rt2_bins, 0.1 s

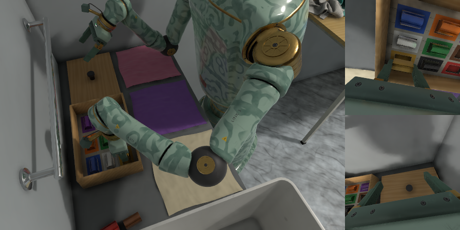R 553 -251 177, 76 -1 -65, 0 -100 1, 110. L 526 167 63, -4 0 -100, -7 -100 0, 49. Base. Camera 503 583 782, -21 -55 -81, -94 35 -1

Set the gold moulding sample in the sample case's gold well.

0 128 128 128 128 128 128 0 128 128 127 128 129 129 149 128 128 128
